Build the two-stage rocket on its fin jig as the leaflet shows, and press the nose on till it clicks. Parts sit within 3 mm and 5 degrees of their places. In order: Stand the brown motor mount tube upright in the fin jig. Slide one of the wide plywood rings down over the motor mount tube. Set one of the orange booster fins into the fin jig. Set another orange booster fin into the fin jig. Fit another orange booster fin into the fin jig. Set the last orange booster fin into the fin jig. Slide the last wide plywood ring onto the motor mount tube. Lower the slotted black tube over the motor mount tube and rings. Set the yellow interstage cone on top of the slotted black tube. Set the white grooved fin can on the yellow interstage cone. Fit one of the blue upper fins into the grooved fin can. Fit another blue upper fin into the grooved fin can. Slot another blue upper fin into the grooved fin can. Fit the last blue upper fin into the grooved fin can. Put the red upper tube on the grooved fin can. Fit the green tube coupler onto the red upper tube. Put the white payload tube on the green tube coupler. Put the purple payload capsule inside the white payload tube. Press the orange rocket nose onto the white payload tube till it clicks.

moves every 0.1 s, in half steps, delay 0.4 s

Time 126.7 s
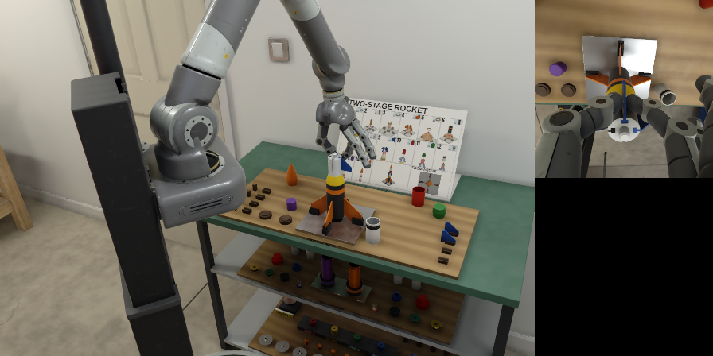C530 R539670570505600496587494452002t500487675i530595676m500512678r470598675e493524526

Ri500515490r500514490
R500496500i500510492r500509493
R500482500i500508494
R502464499r500503497
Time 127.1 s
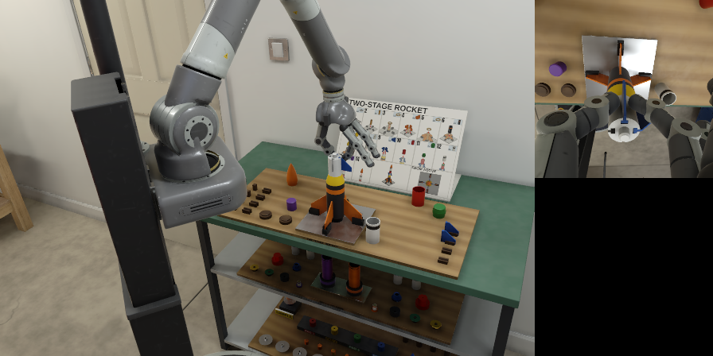C530 R539670570505600496587494451011t500482675i530612666m500516678r470615665e493524526

R506432494500504500500
R518416488500512500500
R550456470501532502500
R581514453502550504500
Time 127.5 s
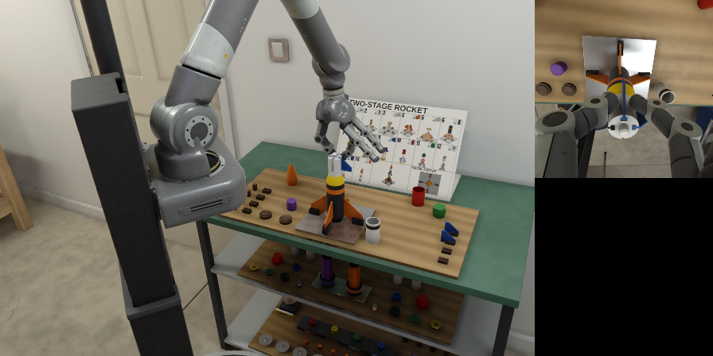C530 R539666570505600496587493452012t500481675i530624657m500517678r470623658e492523525

R596556447502556504500e569542505
R595570448501556502500e573550508
R587572447502556499500
R587570447502554499500
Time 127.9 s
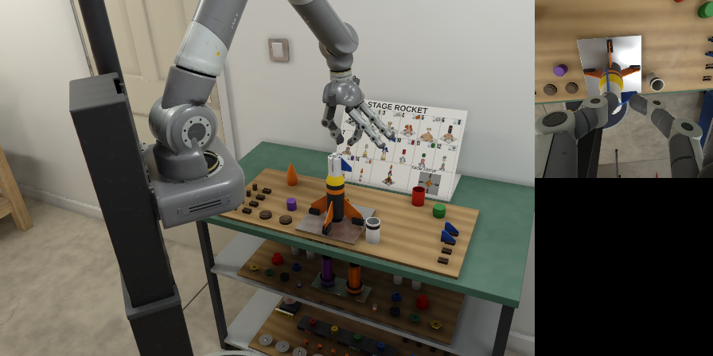C530 R549657564504600496574495433012t500481675i530625657m500517678r470624657e492521520

R590572448502554499500
R590574448504554498500
R587572447504556498500
R587570447504556498500
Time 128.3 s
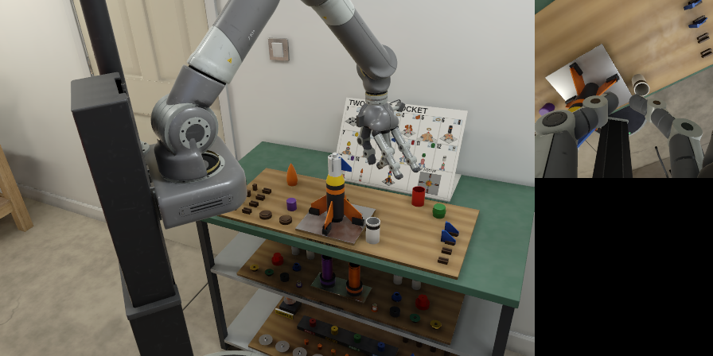C530 R569673553501600496540496408012t500481675i530625657m500517678r470624657e508533522

R588572449504554498500
R588572449501554497500
R585568451501552497500
R576562456503548496500e545584478
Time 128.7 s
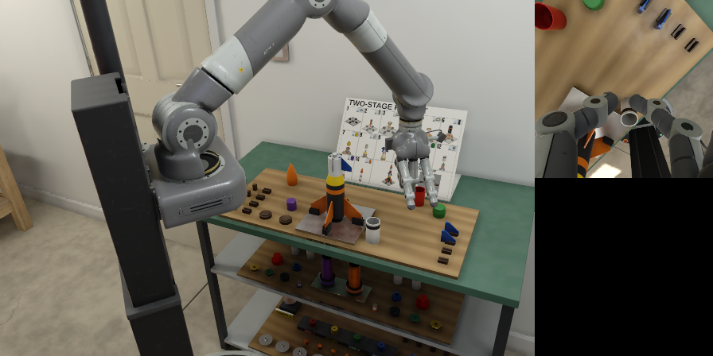C530 R588689541499600498498498400012t500481675i530624657m500517678r470624657e522549522

R557548466503536496500
R536530478501522497500
R517512493501510497500
hold
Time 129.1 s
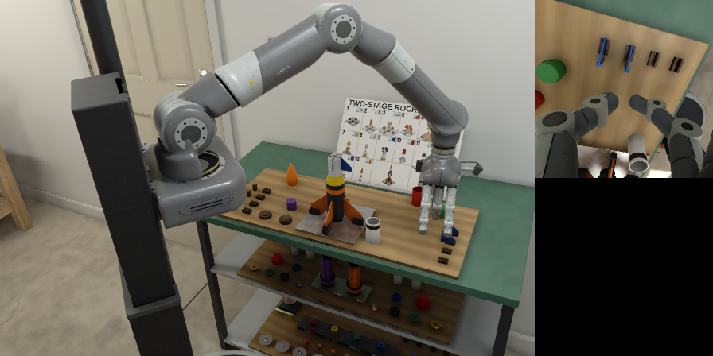C530 R606704530499600500460499409012t500481675i530624657m500517678r470624657e534569519

hold
hold
R498510501
R498522501
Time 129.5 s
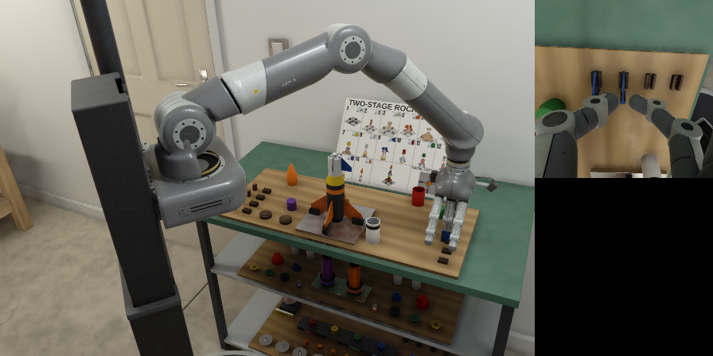C530 R611708528500600500450500413012t500481675i530624657m500517678r470624657e536576517

R500536500500498500500
R500542500
R499534498
R500522500t500503500m500496500
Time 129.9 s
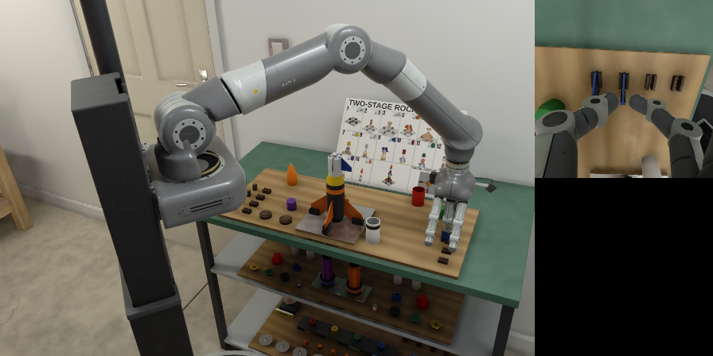C530 R611710528500600500450500413012t500481675i530624657m500517678r470624657e537577517

R500512500t500504500
Rm500495500
Rt500504500m500495500
Rt500504500m500495500
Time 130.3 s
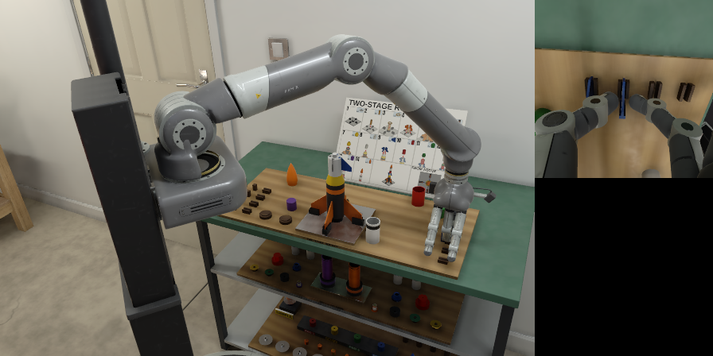C530 R611717527500600500451500413012t500481675i530624657m500517678r470624657e538582517

Rt500504500m500495500
R500496500t500499500m500499500
R498482501t500505498i500499501m500489495r500497502
R493464504500494500500t500512494i500495504m500479489r500493506
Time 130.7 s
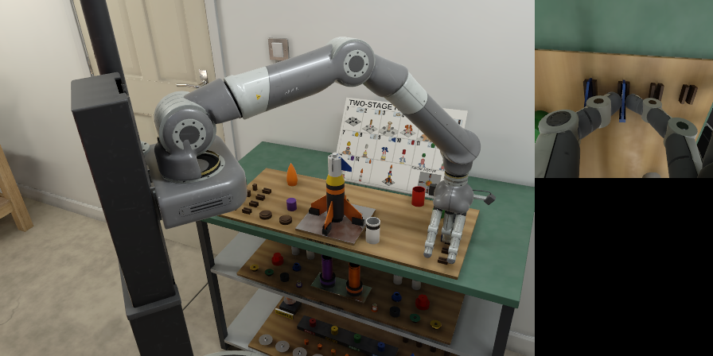C530 R611718528500600500451500413001t500486675i530624657m500511678r470624657e538583517

R469444515498466501500t500518491i500491507m500473485r500492506
R442428527497436499500i500492506r500492506
R422422536497416499500t500517492i500492506r500492506
R412422539496406502500i500492505r500492505
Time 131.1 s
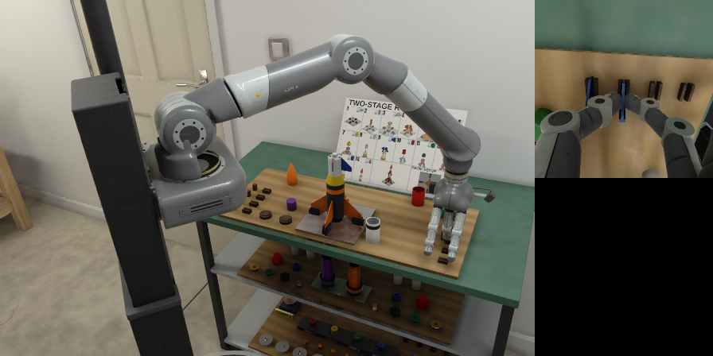C530 R611714528500600500453500412000t500487675i530623659m500508677r470621659e537579517

R409424543496400502500i500492505r500492505e452404488
R408426544496400500500i500492505r500492505e447408483
R407424542496400500500i500492505r500492505
R407424542496400502500i500492505r500492504
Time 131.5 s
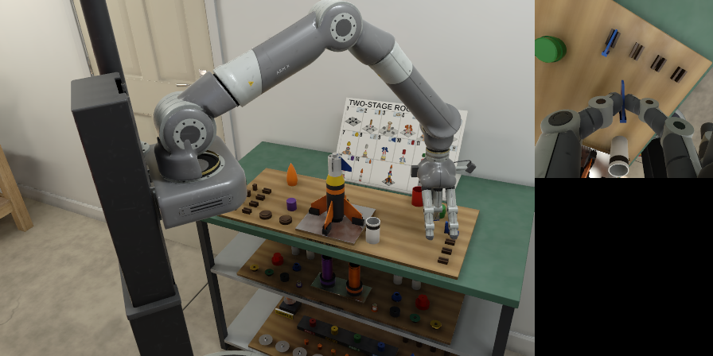C530 R595698535501600499510499401000t500488675i530612667m500508677r470612667e528557518

R409426543498402501500i500491504r500492504
R408426541497402499500r500493504
R410424540497402499500i500495502
R409424543500400500500
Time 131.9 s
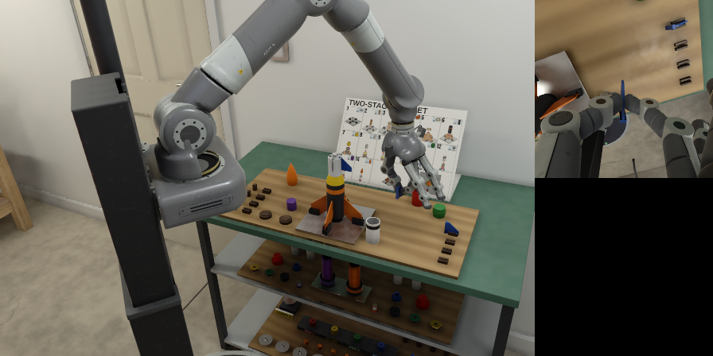C530 R577683544504600498570496429000t500488675i530604672m500508677r470603672e519542515

R410426540500402500500
R410426540500402500500
R409424543500400500500
R411434542500404500500
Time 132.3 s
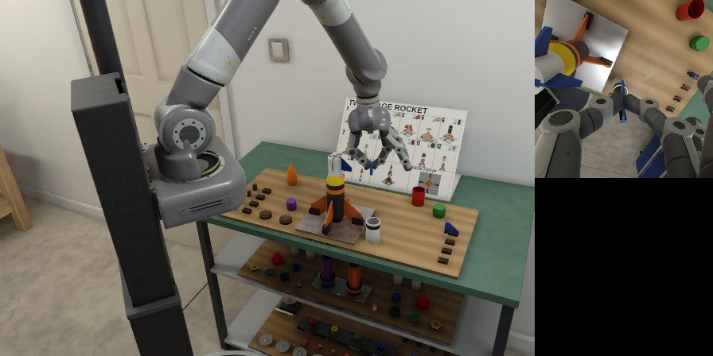C530 R555664555507600501600493507000t500488675i530596676m500508677r470595676e501523508

R430486534501422502500
R450538525501444502500e528512501
R478554514501472502500
R494544506501492502500
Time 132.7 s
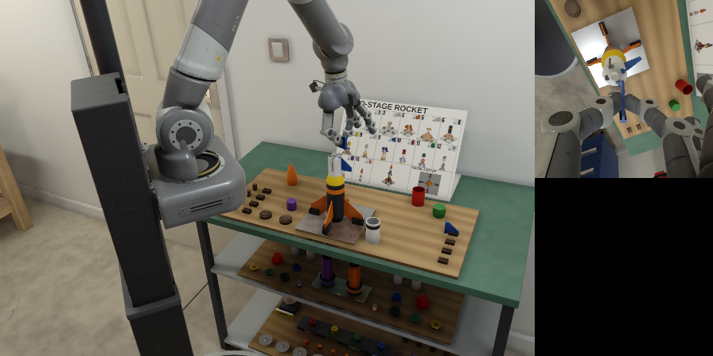C530 R538650563507600505574491567000t500488675i530595676m500508677r470595676e489515503

R497524499
hold
hold
hold
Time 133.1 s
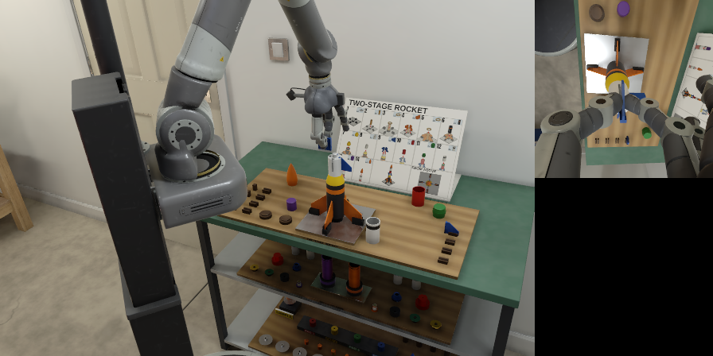C530 R528657567504600507546491588000t500488675i530595676m500508677r470595676e492516503

R500502500500502500500
R501504502498504501500
R501506502
R501506502
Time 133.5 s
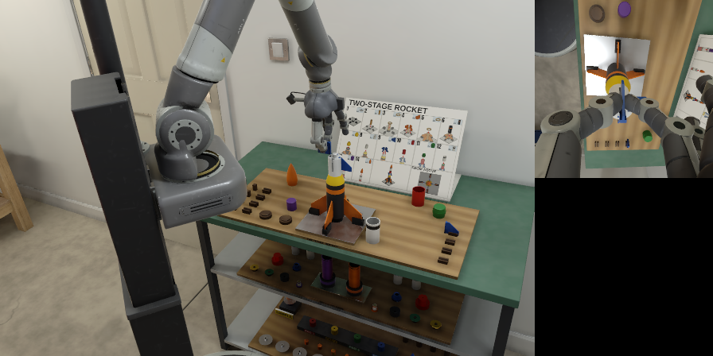C530 R528658567504600508546491588000t500488675i530595676m500508677r470595677e493517503

R502506499
R501506497
R500506500
R500504500
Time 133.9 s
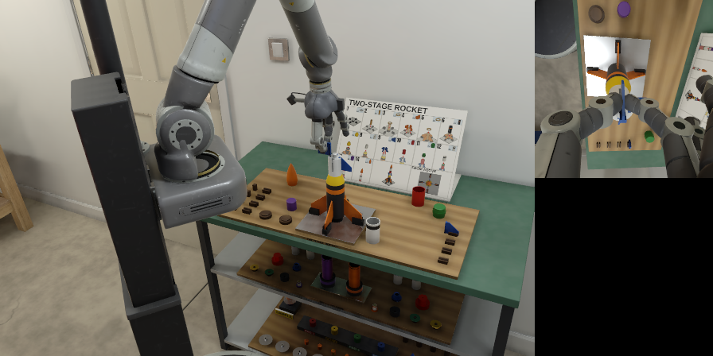C530 R528659568504600507548492588000t500488675i530595676m500508677r470595677e494517505

R500502500
hold
hold
R498508501
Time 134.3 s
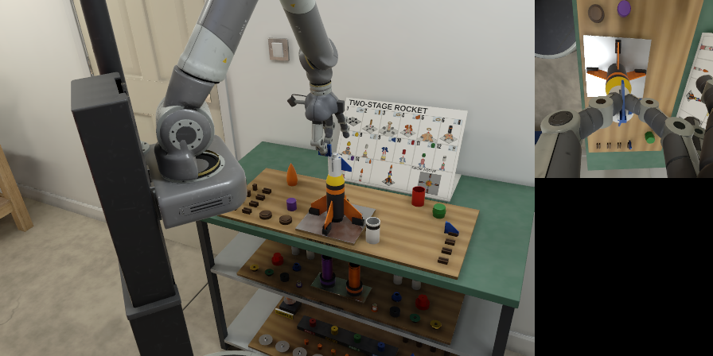C530 R529661567504600507548492587000t500488675i530595676m500508677r470595677e494518505

R498516501
R500530500499502498500
R500540500499504498500
R498536501
R500522500
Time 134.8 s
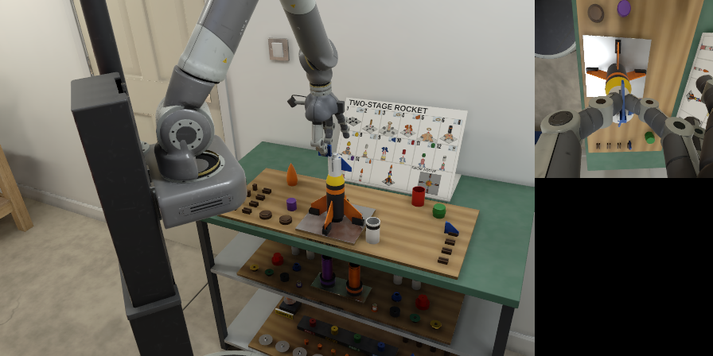C530 R528662567504600507548492587000t500488675i530595676m500508677r470595677e496519506

R499510498
hold
hold
hold
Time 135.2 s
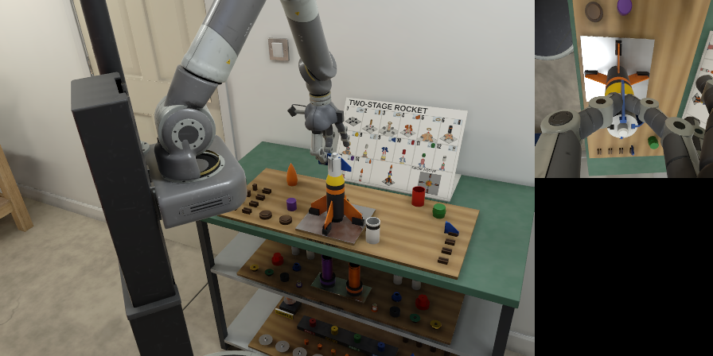C530 R528669568505600506549492587000t500488675i530595676m500508677r470595677e499522510

Rt500509496m500487494
Rt500500501m500499500
Rt500498500m500501500
Rt500497500m500502500
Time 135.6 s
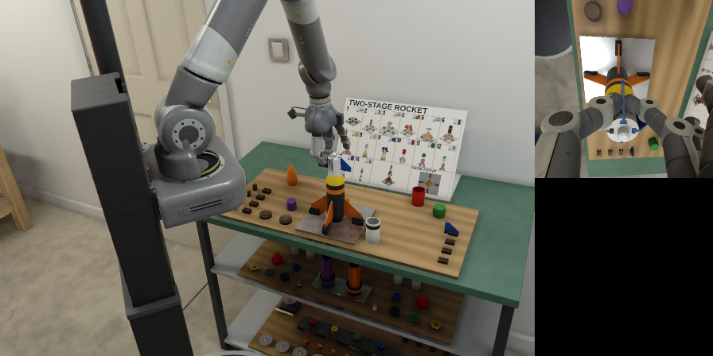C530 R528670567505600506549492587000t500488675i530595676m500508677r470595677e499522510

Rt500496499m500503499
Rt500496500m500503500
Rt500497500i500502499m500504500r500502499
Ri500514492m500504501r500515491
R500490500t500499501i500520489m500504501r500517491
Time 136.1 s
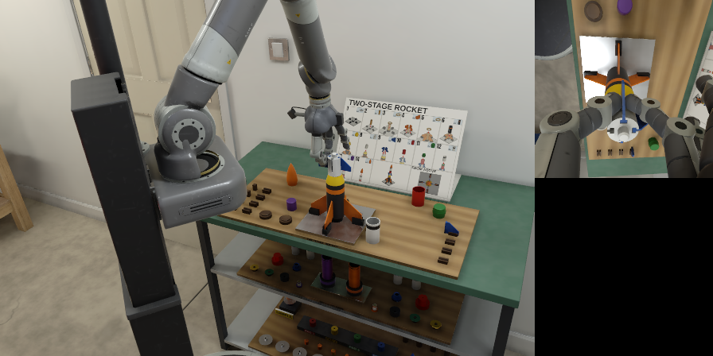C530 R528670567505600506549492587002t500485675i530595676m500510678r470595677e499522510

R500476500t500499501i500518489r500516490
R502448499500502500500i500513491m500502500r500516489
R505416497500506500500i500511492r500512490
R528420489501528502500i500508493r500509492
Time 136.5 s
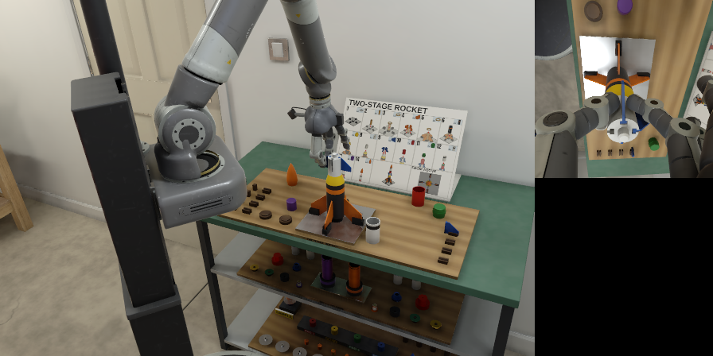C530 R528670567505600506549492587009t500482675i530602672m500515678r470602672e498521510

R564458479499564503500i500505496
R592504472497590504500r500503497
R600544470497600504500r500503497
R597564469499600503500r500503497
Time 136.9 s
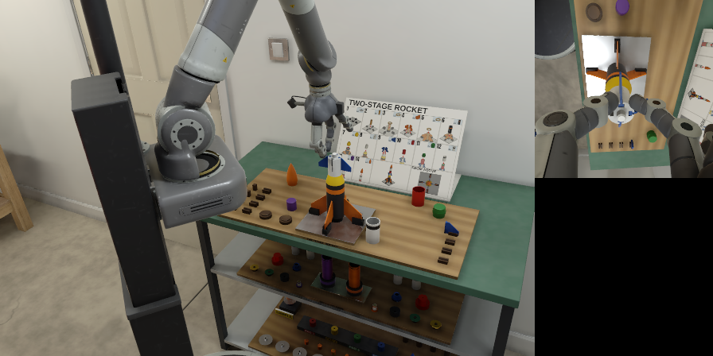C530 R529659567505600507551492586012t500481676i530619661m500517678r470621660e492517505

R596570468501600502500r500503497e567554531
R598570467500598500500r500503497e566560530
R598570467500598500500r500504496
R597570469501600502500
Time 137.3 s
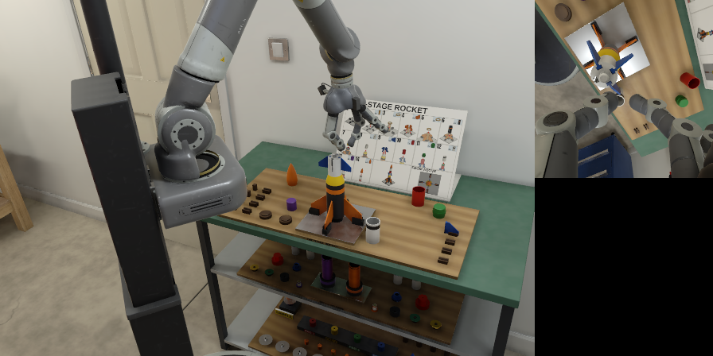C530 R549659561505600502594495532013t500481676i530624657m500517678r470618663e499522509

R599568468502600499500r500506495
R600570466502598499500
R598570467502598499500
R598570467502598499500r500505496
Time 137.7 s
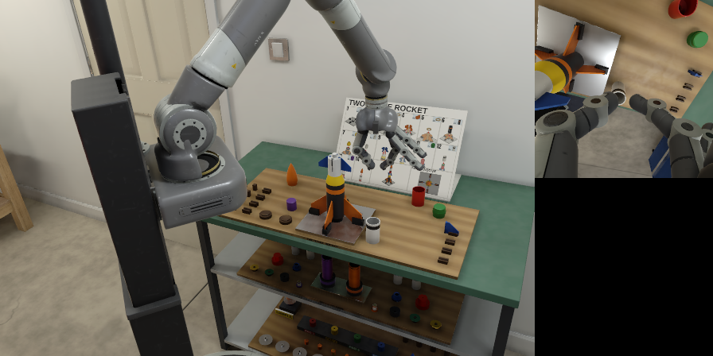C530 R570674553503600498591497458013t500481676i530624657m500517678r470615665e514536515

R599570468504598498500r500505496
R595568469503596496500r500505496e548600504
R590564469503592496500r500504496
R575552475503576496500r500503497
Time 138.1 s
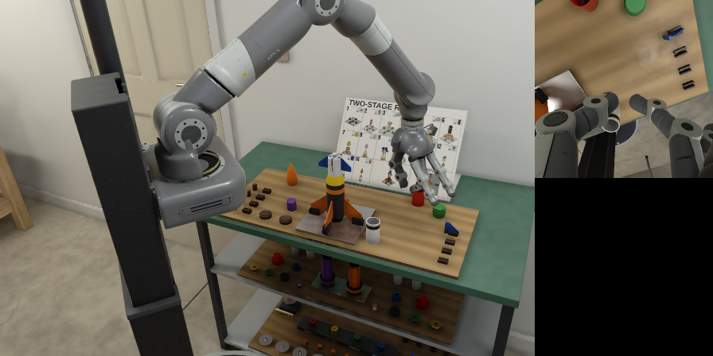C530 R592690546500600498537498407013t500481676i530624657m500517678r470618663e527556521

R551538481501550497500
R526520490501528497500
R510508497
hold
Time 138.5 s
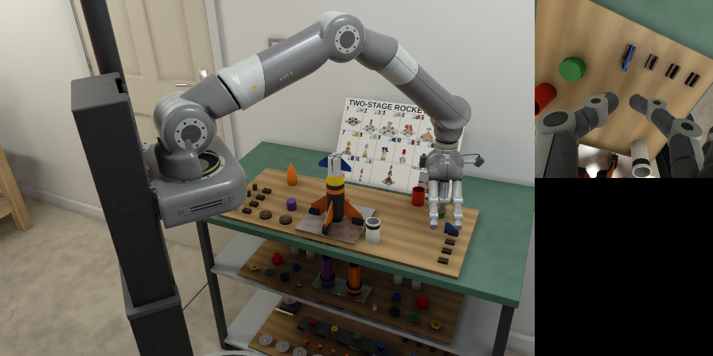C530 R612704539499600500467499406013t500481676i530624657m500517678r470623659e536578521

hold
R500510500
R500522500
R501536502
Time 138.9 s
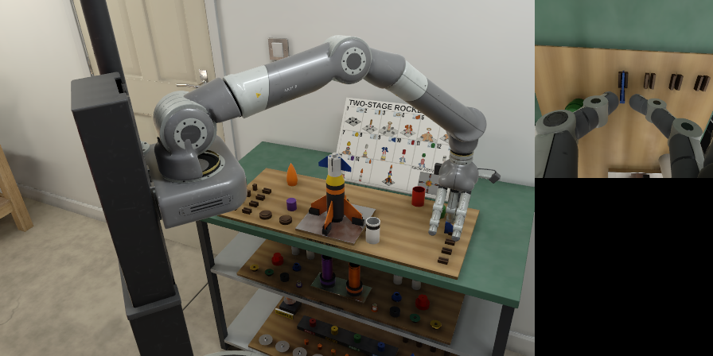C530 R617708537500600500450500413013t500481676i530624657m500517678r470624657e537583521

R501542502
R500538500
R502524499t500504500m500496500
R499510498t500505500m500495500
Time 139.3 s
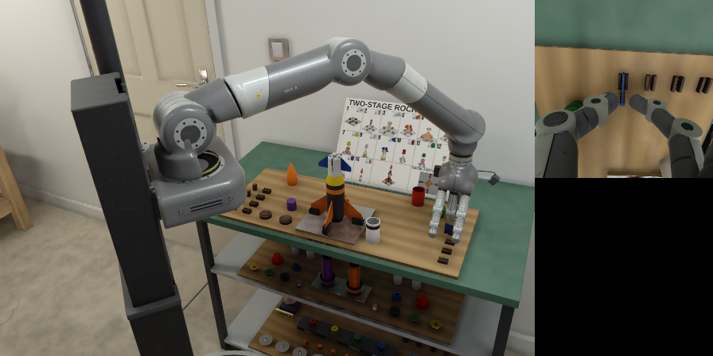C530 R617711537500600500451500413013t500481676i530624657m500517678r470625657e537586521

Rt500505500m500495500
R500500500t500505500m500495500
Rt500505500m500495500
Rt500505500m500495500
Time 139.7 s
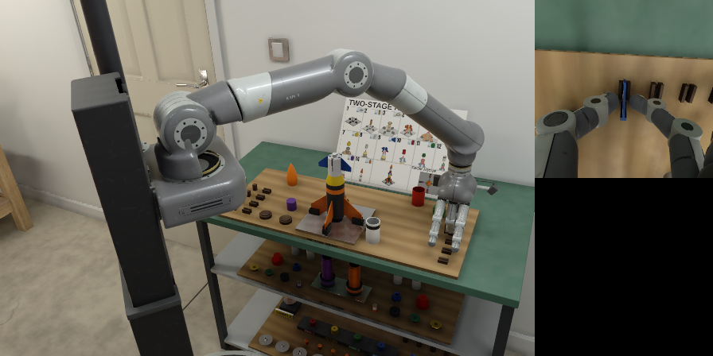C530 R617718537500600500451500413009t500483676i530624657m500515678r470625657e538591521

Rt500506497i500498502m500490495r500498502
Rt500512494i500494505m500480490r500493506
R500498500t500517490i500493506m500472483
R498484501500496500500i500492506m500473485r500492506
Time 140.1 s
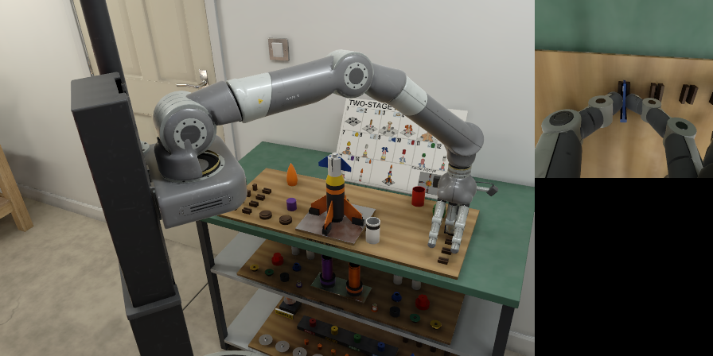C530 R617718537500600500451500413000t500488676i530624657m500511679r470625657e538591521

R490470503500486500500t500517492i500492506m500472485r500492506
R470460507499454498500t500517492i500492506r500492506
R451454511497422499500i500492505r500492505
R439450513498404501500i500492505r500492505
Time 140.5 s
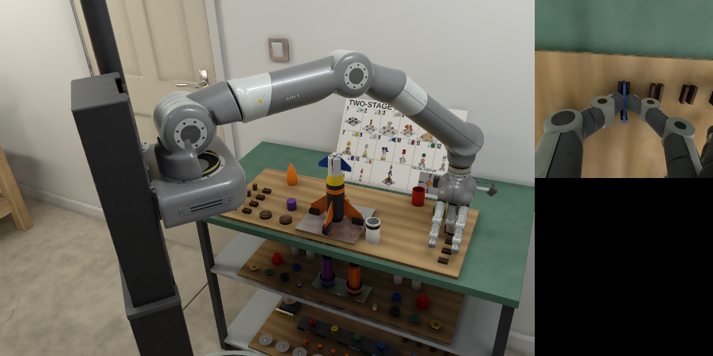C530 R617717537500600500451500413000t500489675i530619662m500509677r470619662e538590521

R434448513498398501500i500492505r500492505
R433448514498396501500i500492505r500492505e477418474
R433448516496396502500r500492504e475424471
R434448513496396500500e475430471
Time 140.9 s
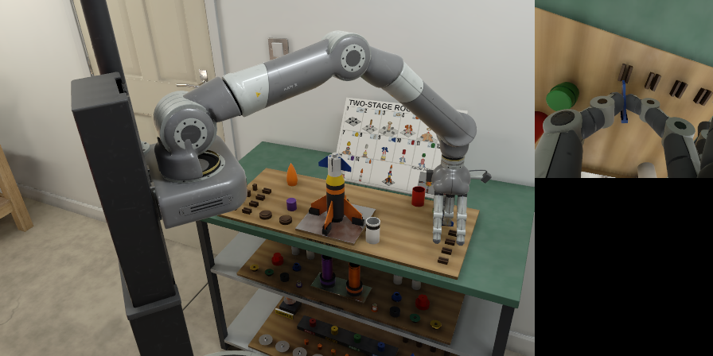C530 R611710539501600500483500402000t500489675i530610668m500509677r470610668e536578521

R434448513497396499500
R433450514498396501500r500496501
R433450514498396501500
R434450513500396500500
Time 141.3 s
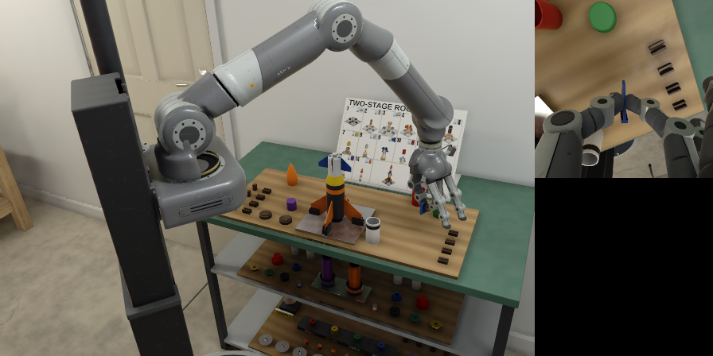C530 R595697543503600499566497425000t500489675i530600674m500509677r470599675e529555514

R434448513500394500500
R433448512500396500500
R434450513500396500500
R434450513500396500500
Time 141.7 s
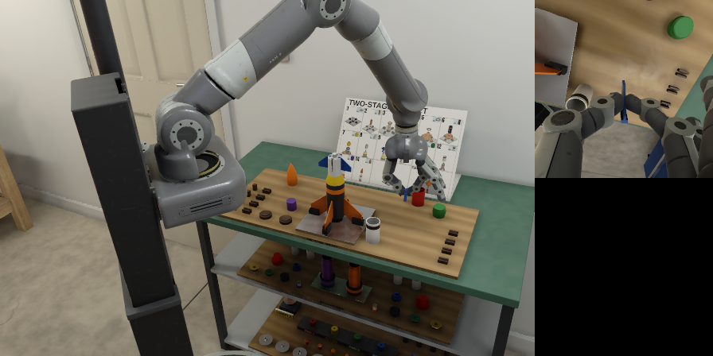C530 R580686546505600500600495496000t500489675i530600675m500509677r470594676e521541507

R436450512500396500500e477470449
R436450512501396502500
R437450514501396502500
R435450515501396502500
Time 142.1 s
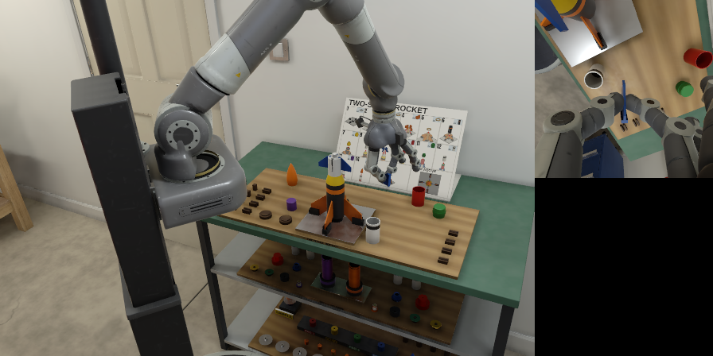C530 R565674549505600504571494570000t500489675i530600675m500509677r470594676e514531498

R435448515501396502500
R435448515502396504500
R437454514500398504500e491494466
R443480513499408503500e506506478
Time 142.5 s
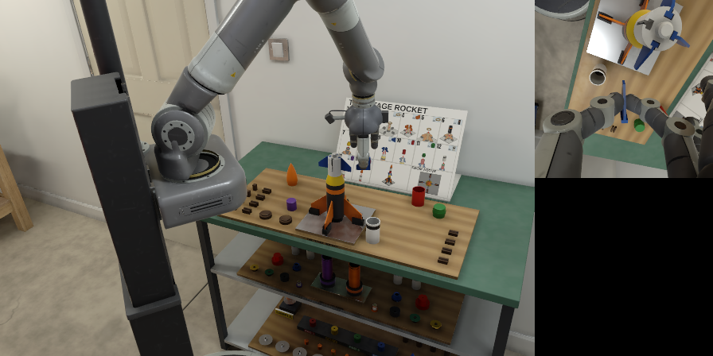C530 R551663552501600507498493600000t500489675i530600675m500509677r470594676e508525488

R454508512501426502500
R474526507500458504500
R493530504
R501520502501500502500
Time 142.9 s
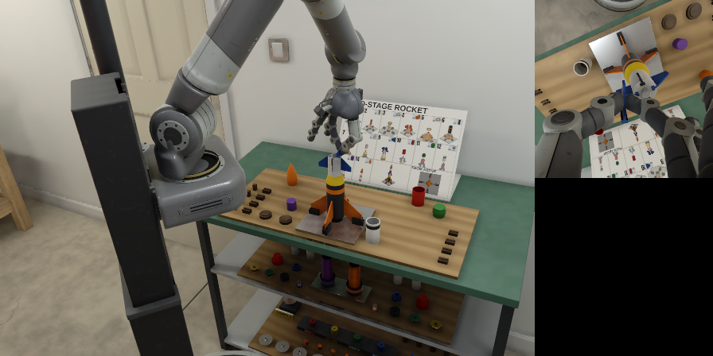C530 R536653555496600505428493569000t500489675i530600675m500509677r470594676e505523482

R500506500
hold
hold
R501504502500502500500
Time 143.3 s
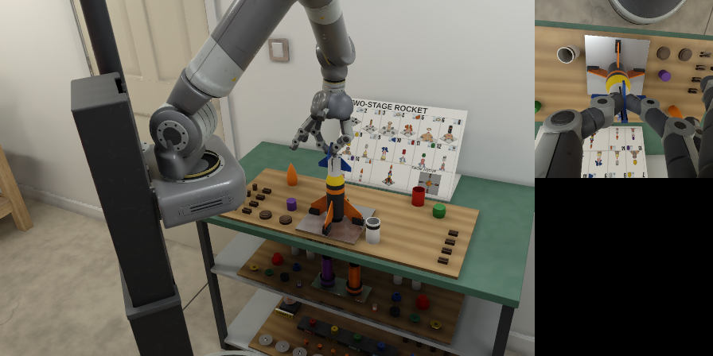C530 R532658557493600504412492547000t500489675i530600675m500509677r470594676e509527482

R500506500
R500506500500502500500
R500508500
R500508500500502500500
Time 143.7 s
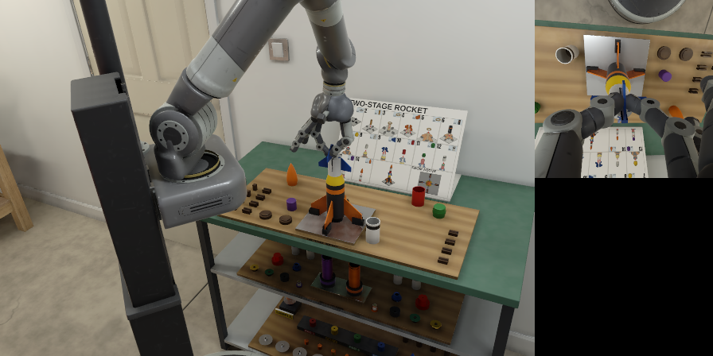C530 R531658557493600504412491547000t500489675i530600675m500509677r470594676e509527482

R500506500
R499504498
R499504498
hold
